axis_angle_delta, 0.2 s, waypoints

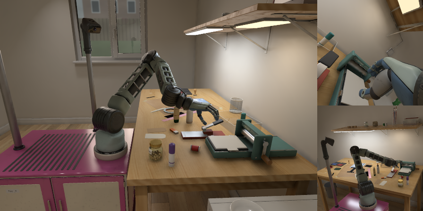R 768 -249 131, 48 -25 -84, 81 -25 53, 44, tips 13 11 105, 18 68 105, 3 68 105, -11 68 102, -24 70 92. Camera 488 -1070 469, 5 95 -30, 100 -5 0

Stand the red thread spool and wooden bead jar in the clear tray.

position: -0.9 -0.5 -0.2; rotation: -0.51 0.35 0.79 9.5; thumb: 0.0 0.0 0.0; index: 0.0 0.0 0.0; middle: 0.0 0.1 0.0; ring: 0.0 0.0 0.0; little: 0.0 0.0 0.0
